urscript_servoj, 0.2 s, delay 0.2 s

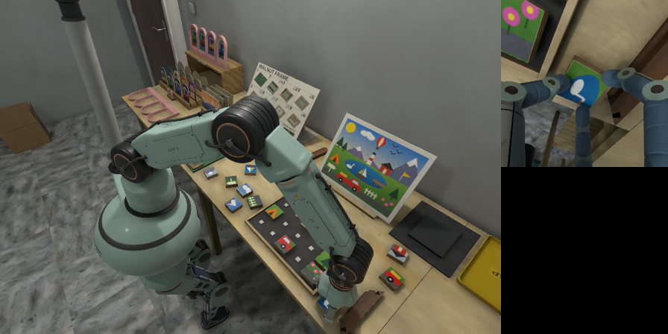R joints 61 52 84 9 40 18, 264 -511 32, 1 0 -100, 8 -100 0, 43, tips 0 -27 145, 29 14 146, -27 13 146. Torso joints 295. Base. Camera -41 -633 805, 37 63 -69, 85 -53 -4
servoj([1.0596, 0.9150, 1.4663, 0.1608, 0.7050, 0.3131])
rq_move(177)
set_thumb([0.000, -0.027, 0.145])
set_index([0.029, 0.014, 0.146])
set_middle([-0.027, 0.013, 0.146])
set_torso([0.295])
set_base([0.000, 0.000, 0.0000])

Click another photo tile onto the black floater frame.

servoj([1.0636, 0.8714, 1.4744, 0.1547, 0.7405, 0.3176])
rq_move(204)
set_thumb([0.000, -0.026, 0.144])
set_index([0.019, 0.011, 0.143])
set_middle([-0.018, 0.011, 0.143])
set_base([0.000, 0.000, -0.0001])
